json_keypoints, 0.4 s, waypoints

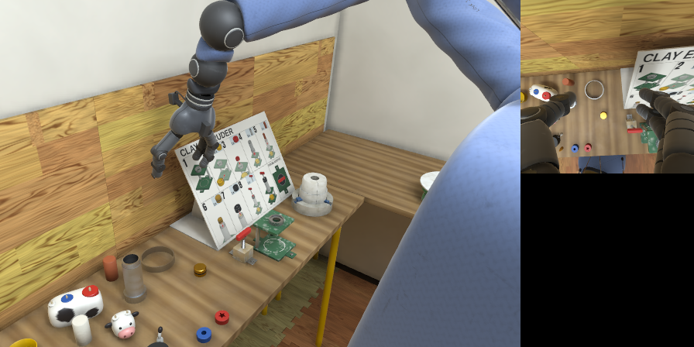R 752 132 276, 32 14 -94, 24 -97 -6, 106, tips 0 -65 177, 15 64 178, -15 63 178. Camera -80 465 721, 73 -50 -47, -55 -84 4
{"arm": {"points": [713.3, 114.8, 387.9, 736.6, 192.7, 279.5, 767.3, 71.0, 271.5], "thumb": [0.0, -64.8, 176.6], "index": [15.2, 63.5, 178.1], "middle": [-15.2, 63.5, 178.5]}}

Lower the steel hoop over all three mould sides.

{"arm": {"points": [733.8, 195.5, 327.0, 724.8, 261.4, 208.9, 783.2, 149.9, 209.4], "thumb": [0.0, -65.0, 176.6], "index": [15.2, 63.1, 178.4], "middle": [-15.2, 63.9, 178.4]}}
